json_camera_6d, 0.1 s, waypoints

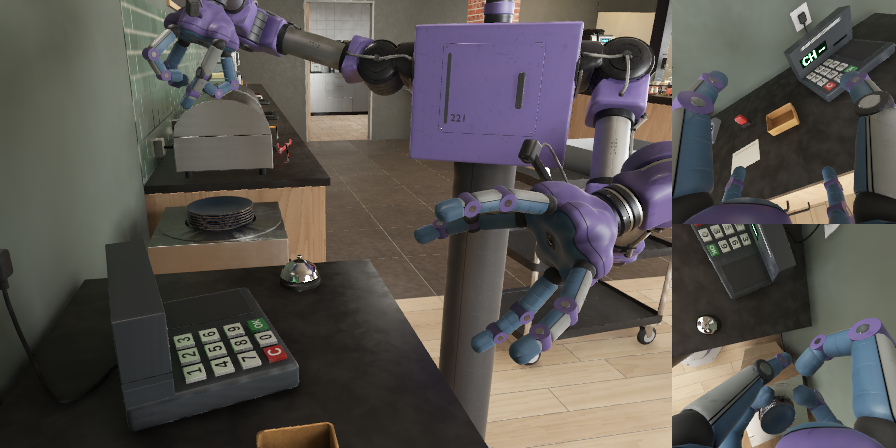R -280 -234 961, -26 96 11, -73 -27 63, 8, tips 0 2 178, 32 0 134, 0 30 135, -32 0 135. L 154 68 592, -90 43 -6, -30 -50 82, 195, tips 0 110 179, 110 0 179, 0 -110 179, -110 0 179. Camera 1357, 0 -95 -32
{"right": {"position": [-0.280, -0.234, 0.961], "rotation": [-0.636, -0.085, -0.767, -0.727, -0.267, 0.632], "gripper": 0.008, "thumb": [0.000, 0.002, 0.178], "index": [0.032, 0.000, 0.134], "middle": [0.000, 0.030, 0.135], "ring": [-0.032, 0.000, 0.135]}, "left": {"position": [0.154, 0.068, 0.592], "rotation": [-0.321, -0.752, -0.576, -0.296, -0.498, 0.815], "gripper": 0.195, "thumb": [0.000, 0.110, 0.179], "index": [0.110, 0.000, 0.179], "middle": [0.000, -0.110, 0.179], "ring": [-0.110, 0.000, 0.179]}}

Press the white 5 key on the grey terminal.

{"right": {"position": [-0.279, -0.229, 0.954], "rotation": [-0.636, -0.084, -0.767, -0.727, -0.267, 0.633], "gripper": 0.014, "thumb": [0.000, -0.001, 0.179], "index": [0.034, 0.000, 0.132], "middle": [0.000, 0.034, 0.132], "ring": [-0.035, 0.000, 0.132]}, "left": {"position": [0.154, 0.068, 0.592], "rotation": [-0.321, -0.752, -0.576, -0.296, -0.498, 0.815], "gripper": 0.195, "thumb": [0.000, 0.110, 0.179], "index": [0.110, 0.000, 0.179], "middle": [0.000, -0.110, 0.179], "ring": [-0.110, 0.000, 0.179]}}
